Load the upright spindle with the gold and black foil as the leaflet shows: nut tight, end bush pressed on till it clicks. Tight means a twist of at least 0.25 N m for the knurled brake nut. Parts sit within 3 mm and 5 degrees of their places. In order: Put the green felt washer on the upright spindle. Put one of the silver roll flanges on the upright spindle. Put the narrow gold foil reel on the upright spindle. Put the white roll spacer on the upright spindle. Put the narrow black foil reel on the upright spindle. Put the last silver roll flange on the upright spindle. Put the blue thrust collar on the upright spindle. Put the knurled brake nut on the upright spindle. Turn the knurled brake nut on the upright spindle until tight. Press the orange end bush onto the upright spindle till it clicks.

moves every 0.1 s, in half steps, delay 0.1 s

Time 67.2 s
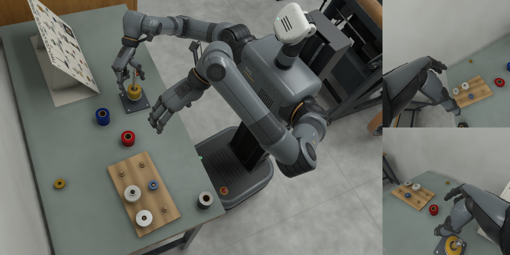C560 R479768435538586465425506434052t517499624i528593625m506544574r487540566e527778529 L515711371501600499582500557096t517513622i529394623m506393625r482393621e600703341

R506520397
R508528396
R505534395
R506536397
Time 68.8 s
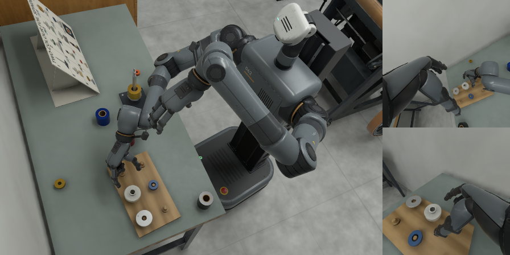C560 R483800357539585465426506433052t517499624i528593625m506544574r487540566e513782474 L515711371501600500582500557096t517513622i529394623m506393625r482393621e600703341

hold
hold
R500502500
R502506496
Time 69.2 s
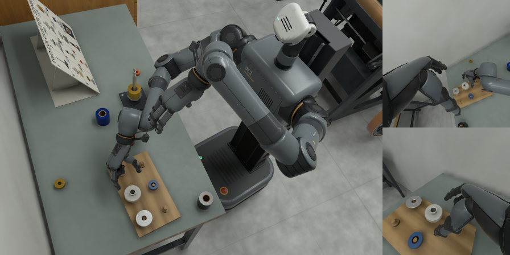C560 R483801356538585465425506434052t517499624i528593625m506544574r487540566e513782472 L515711371501600500582500557096t517513622i529394623m506393625r482393621e600703341

R505520483
R508534472
R512544467
R516544469t500504500i500497500
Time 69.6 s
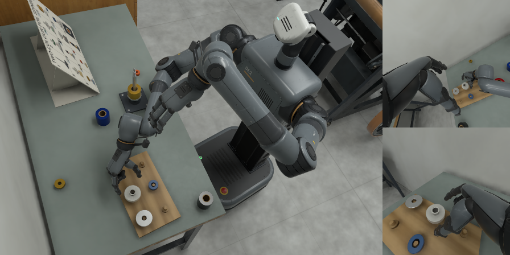C560 R485806352538585465426506433052t517499624i528593625m506544574r487540566e514783470 L515711371501600500582500557096t517513622i529394623m506393625r482393621e600703341

R515538477t500505500i500496500
R511528486i500496500
hold
R502504499t500499500i500501500
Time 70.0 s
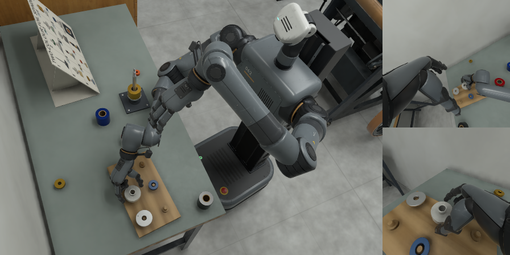C560 R487813347538585465426506433046t517504624i527589625m506544574r487540566e517785466 L515711371501600500582500557096t517513622i529394623m506393625r482393621e600703341

Rt500502500i500498500
Rt500507500i499493500m500500499r500500499
Rt500502500i500498500m500500501r500500501
Rt500506500i500495500m500500501r500500501
R500502500t500509500i500496500
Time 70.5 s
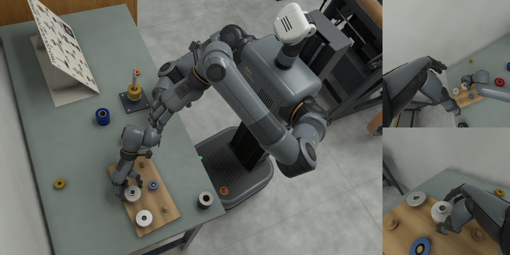C560 R487813347538585465425506434040t517508624i527584625m506544574r487540566e517786466 L515711371501600500582500557096t517513622i529394623m506393625r482393621e600703341

hold
Rt500498500i500499500
Rt500501500i499494500m500500499r500500499
Rt500507500i499489499m500500497r500500497
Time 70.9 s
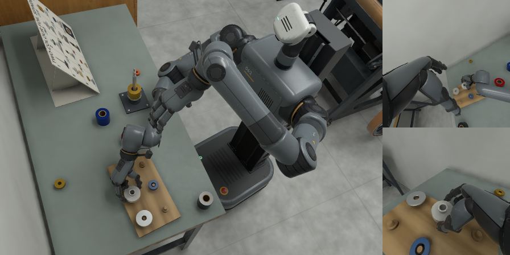C560 R487814347538585465426506434035t517512624i527583625m506544575r487540567e517786466 L515711371501600500582500557096t517513622i529394623m506393625r482393621e600703341

Rt501512499i499487498
R501500502m500500497r500500497
R501494502t501514498i499487498m500500497r500500497
R500480500m500500497r500500497
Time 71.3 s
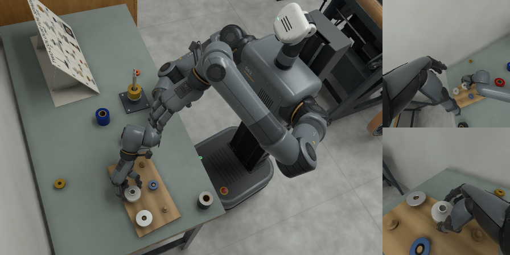C560 R487814347538585465426506434034t516511624i527580625m506544572r487540564e517786466 L515711371501600500582500557096t517513622i529394623m506393625r482393621e600703341

R499460506t502514499m500500497r500500497
R499438524m500500497r500500497
R497426547e478482539
R496432571t503514499m500500497r500501497
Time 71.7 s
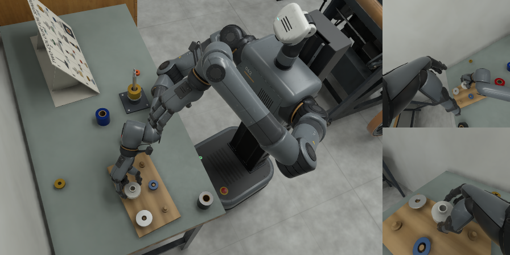C560 R487806349538585464425506434034t515512623i527580625m506544568r487540560e516784468 L515711371501600500582500557096t517513622i529394623m506393625r482393621e600703341

R492444589
R493450596
R493450596m500501498r500501499
R493448596
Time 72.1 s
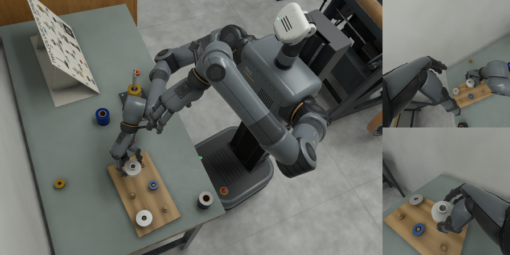C560 R486793367537585464425505434034t516512623i527580625m506544565r487541557e512782482 L515711371501600500582500557096t517513622i529394623m506393625r482393621e600703341

R492448594
R492450594
R493450596
R493448596
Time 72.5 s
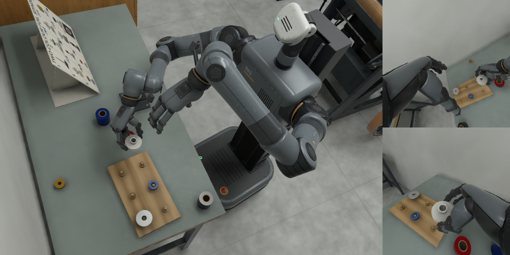C560 R484782387537585464425505434034t516512624i527580625m506545564r487542557e512780498 L515711371501600500582500557096t517513622i529394623m506393625r482393621e600703341

R493448596
R493450596
R492450594
R492448594
